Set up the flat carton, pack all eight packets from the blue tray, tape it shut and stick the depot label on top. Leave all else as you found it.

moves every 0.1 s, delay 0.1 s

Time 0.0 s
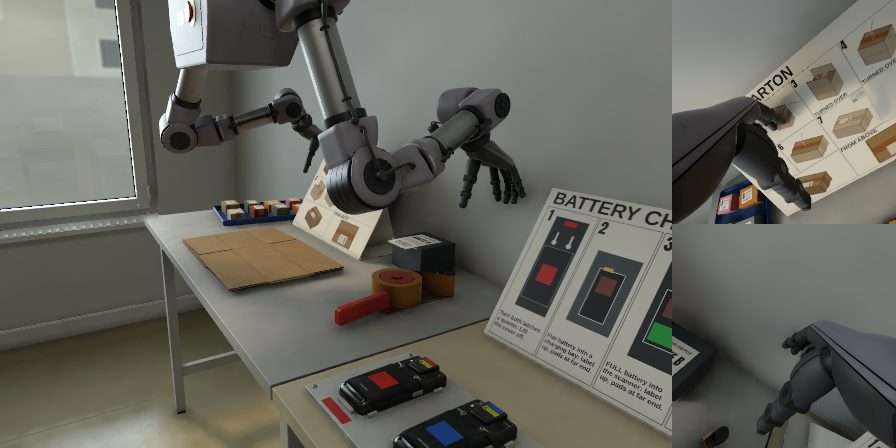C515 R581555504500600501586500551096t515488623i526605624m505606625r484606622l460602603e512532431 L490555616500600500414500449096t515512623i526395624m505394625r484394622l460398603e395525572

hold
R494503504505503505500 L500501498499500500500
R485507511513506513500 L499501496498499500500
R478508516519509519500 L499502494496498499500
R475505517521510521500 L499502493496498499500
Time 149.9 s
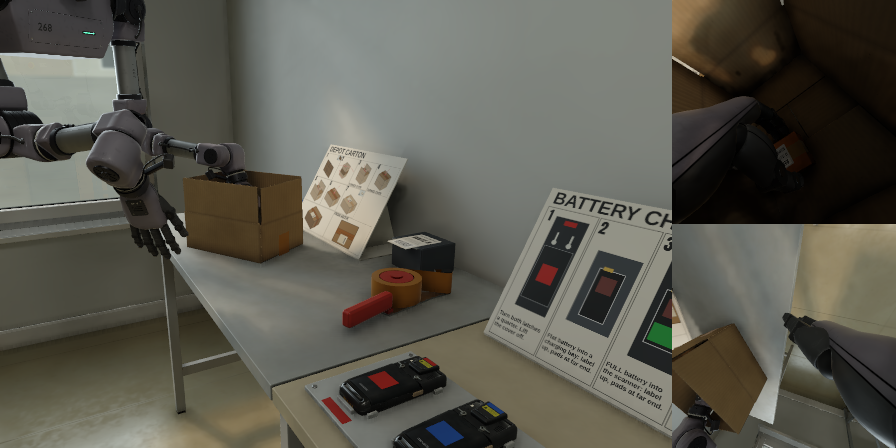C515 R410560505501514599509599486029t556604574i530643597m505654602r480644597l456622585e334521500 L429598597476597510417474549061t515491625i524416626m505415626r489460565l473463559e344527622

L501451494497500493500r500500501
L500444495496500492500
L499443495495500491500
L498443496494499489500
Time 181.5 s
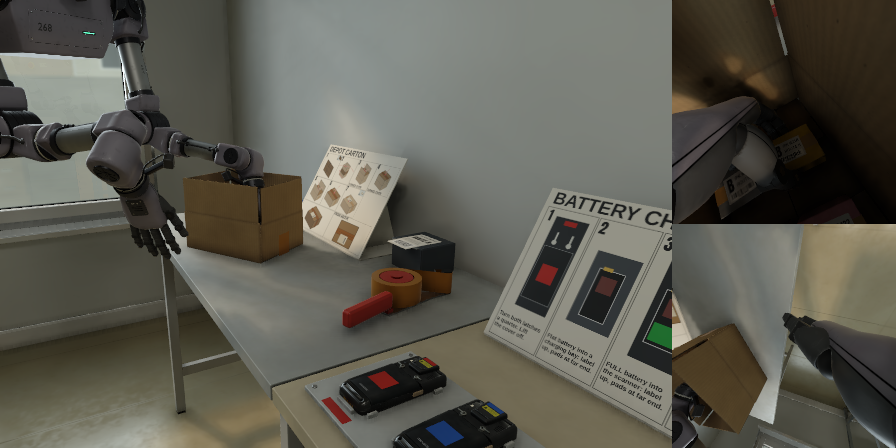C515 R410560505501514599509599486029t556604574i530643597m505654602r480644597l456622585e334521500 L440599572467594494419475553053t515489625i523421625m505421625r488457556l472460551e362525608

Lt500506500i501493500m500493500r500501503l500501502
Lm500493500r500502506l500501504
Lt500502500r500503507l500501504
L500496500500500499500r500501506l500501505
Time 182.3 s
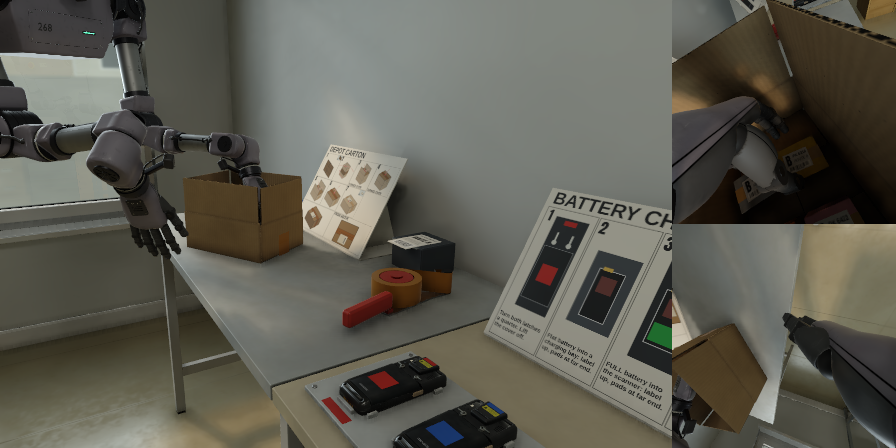C515 R410560505501514599509599486029t556604574i530643597m505654602r480644597l456622585e334521500 L441587572475597495417481553064t515493625i524414625m505414625r489460566l473462559e358526607

L498441505498498488500
L497443507497497487500
L496444511496497485500
L496447518496497485500
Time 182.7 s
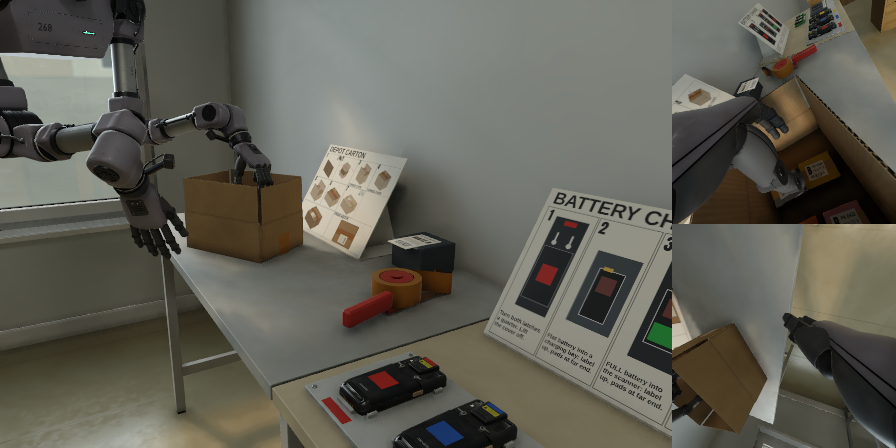C515 R410560505501514599509599486029t556604574i530643597m505654602r480644597l456622585e334521500 L441563574493599492414498550064t515493625i524414625m505414625r489460566l473462560e347527606

L495459532498495487500
L494473545501492491500
L493487553504491495500
L493494556506492497500
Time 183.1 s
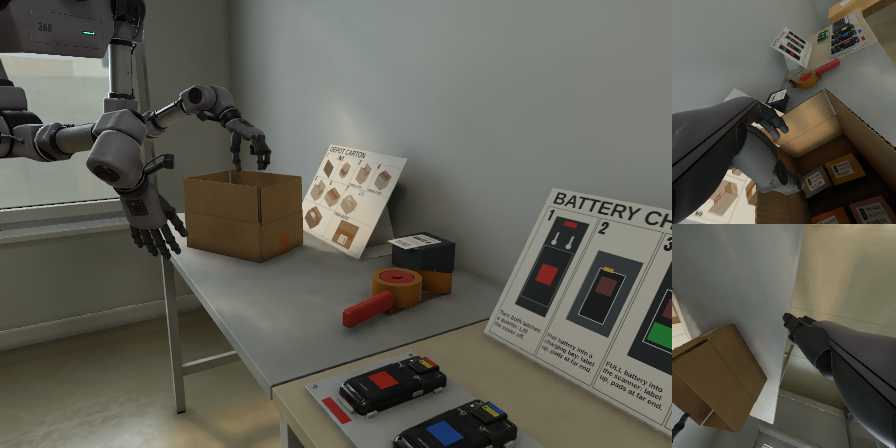C515 R410560505501514599509599486029t556604574i530643597m505654602r480644597l456622585e334521500 L439548588511599491411513543064t515493625i524414625m505414625r489460566l473462560e338527616

L494499557507492499500
L495499557508492500500
L495499558508492501500
L496501556506491501500
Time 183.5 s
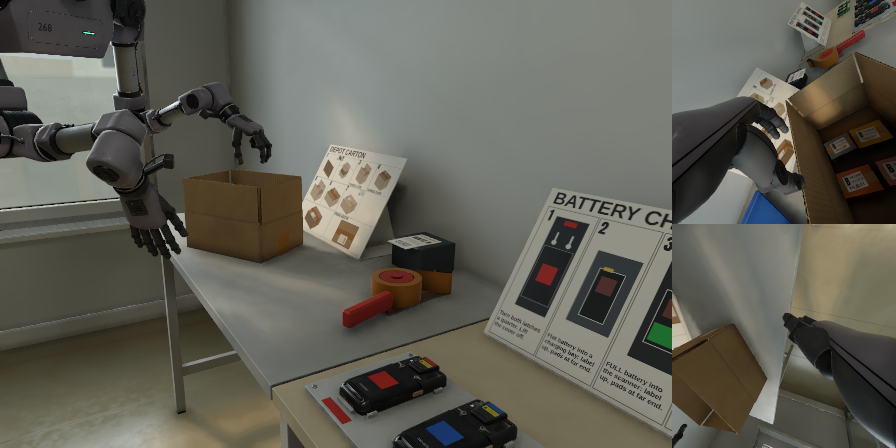C515 R410560505501514599509599486029t556604574i530643597m505654602r480644597l456622585e334521500 L437548612512599502406511534064t515493625i524414625m505414625r489460566l473462560e335523643

L497512552503488504500
L500523547500484506500
L501532540497482507500
L501535535495481506500
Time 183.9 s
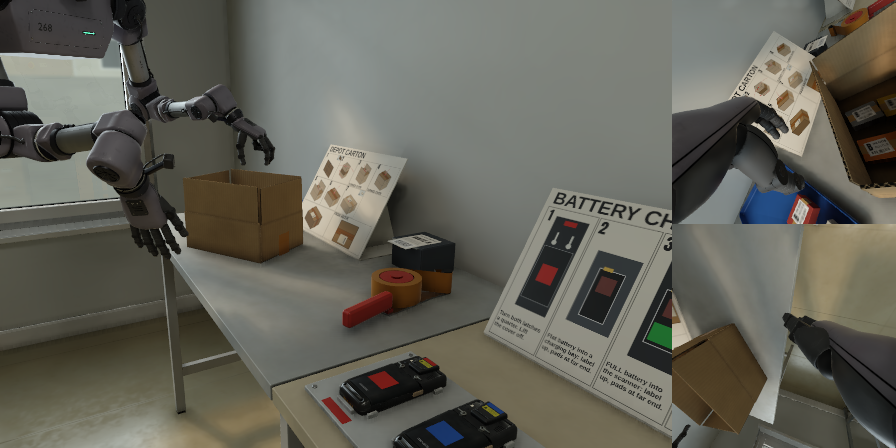C515 R410560505501514599509599486029t556604574i530643597m505654602r480644597l456622585e334521500 L436554633505600507401504516064t515493625i524414625m505414625r489460566l473462560e337509672

L500536532495481506500
L499536532496481505500
L497534533496481505500
L496533535496481504500
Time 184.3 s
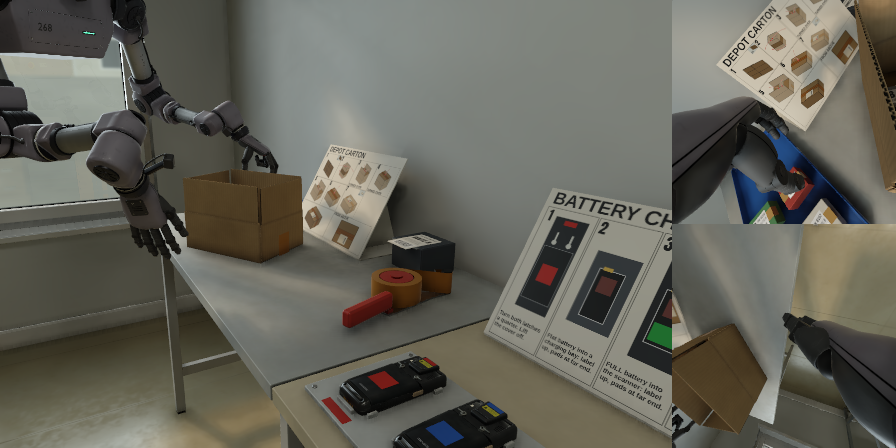C515 R410560505501514599509599486029t556604574i530643597m505654602r480644597l456622585e334521500 L435568646496600500401496489064t515493625i524414625m505414625r489460566l473462560e339505677

L495532538497480504500
L495528536498481503500
L496517523499488501500
hold
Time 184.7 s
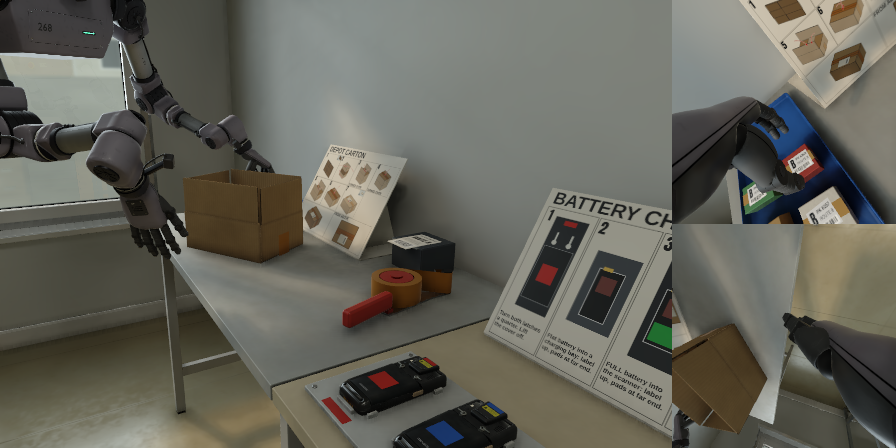C515 R410560505501514599509599486029t556604574i530643597m505654602r480644597l456622585e334521500 L433581660491599493407489464064t515493625i524414625m505414625r489460566l473462560e339504678

hold
hold
hold
hold
L502517497500496500500
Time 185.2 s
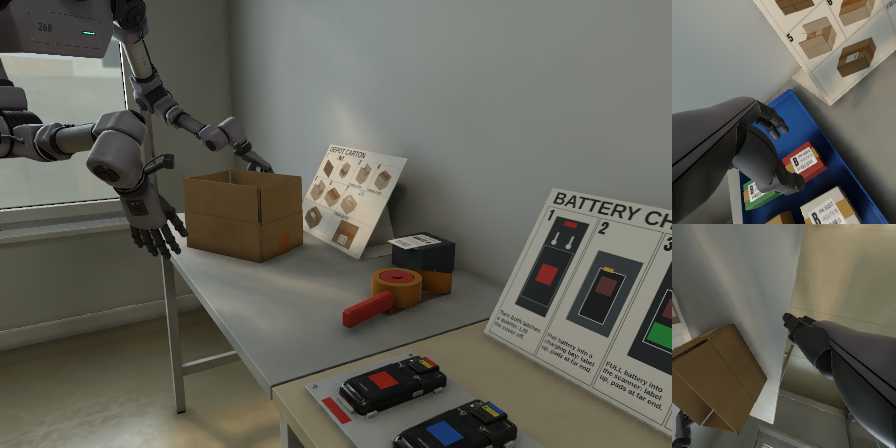C515 R410560505501514599509599486029t556604574i530643597m505654602r480644597l456622585e334521500 L433581661492599493408490463064t515493625i524414625m505414625r489460566l473462560e339504678

L503533494500492500500
L501535491500493500500
L500527495500497500500
L500522500
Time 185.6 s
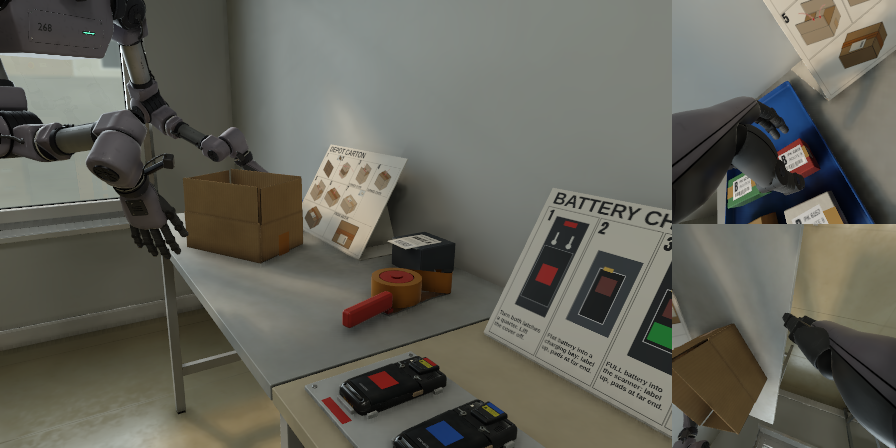C515 R410560504501514599509599486029t556604574i530643597m505654602r480644597l456622585e334521500 L433591659492599492411490456064t515493625i524414625m505414625r489460566l473462560e339512668

L500520501
L500512499
hold
hold
